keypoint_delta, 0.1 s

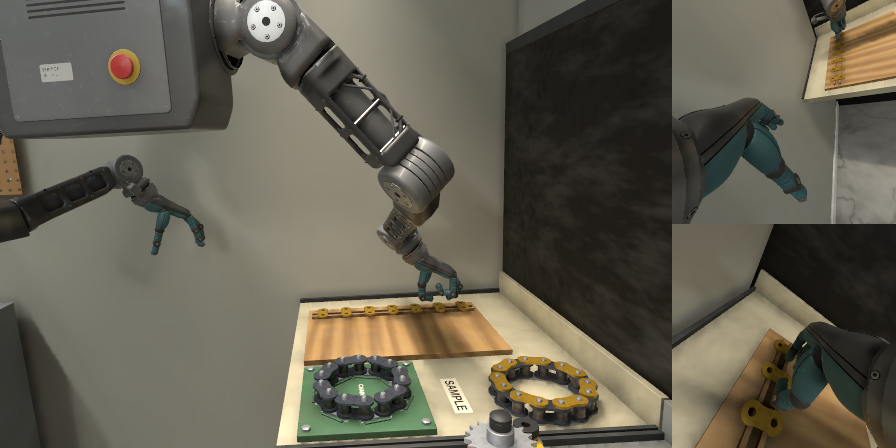R 242 420 1108, 2 100 0, 100 -2 1, 18, tips 17 24 107, 17 70 108, 6 43 74, -10 41 66. L -410 247 1131, 1 100 -1, -80 0 -61, 96, tips 15 12 123, 21 -106 124, 4 -106 125, -13 -107 122. Base. Camera 456, -1 18 98, 100 5 0

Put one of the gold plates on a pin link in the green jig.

R500514501505500498496500497t500501500i499500500m500500500r500500500 L500500500t500500500i500500500m500500500r500500500 B500500500
